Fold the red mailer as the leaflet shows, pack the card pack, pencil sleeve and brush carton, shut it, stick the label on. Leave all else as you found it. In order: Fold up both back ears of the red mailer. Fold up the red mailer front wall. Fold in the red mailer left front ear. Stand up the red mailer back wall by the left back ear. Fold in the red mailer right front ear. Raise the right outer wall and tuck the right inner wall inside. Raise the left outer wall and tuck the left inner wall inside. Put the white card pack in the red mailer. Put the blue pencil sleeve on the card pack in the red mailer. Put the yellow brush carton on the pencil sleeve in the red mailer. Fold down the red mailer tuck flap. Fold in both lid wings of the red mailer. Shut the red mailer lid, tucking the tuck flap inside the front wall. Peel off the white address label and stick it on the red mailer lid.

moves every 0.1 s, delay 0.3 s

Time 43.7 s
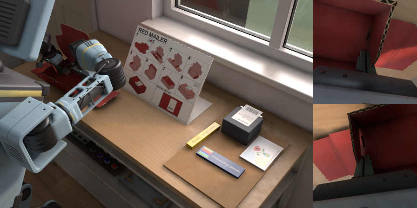C540 R421750573505600503422502562002e460683508 L382753611519596520423501564002e295692592

hold
R501500502
R501489502
R502477501500500501496
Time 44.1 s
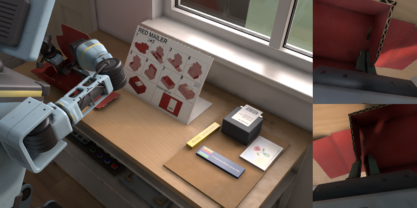C540 R421750573505600503422502562020e460683508 L382753611518596521423500564002e296692592

R509468495
R519466488501499502493
R533478477e530487470
R543494469e535492463
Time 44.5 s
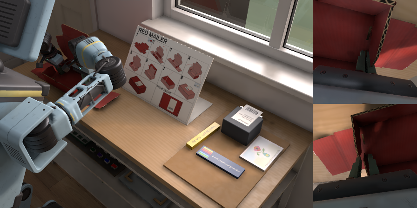C540 R421745573504600503422501562016e461680508 L382753611518596521423500564002e296692592

R546509466499500500500
R545518467498500499492
R542527469
R537533474
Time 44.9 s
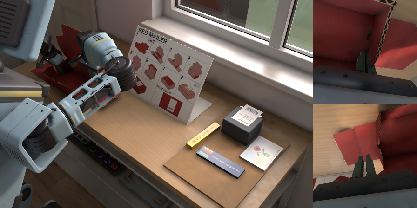C540 R433735563503600505421499561008e473675496 L382753611518596521423500564002e296692592

R522537486e511516484
R505536499e501514501
R494524507e496509509
R491508511
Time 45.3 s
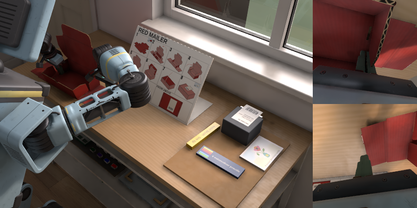C540 R451745550504600504421501561000e485681480 L382753611518596521423500564002e296692592

R492497509
R494491506501500501500
R493486507502500503500
R492484508503500504500
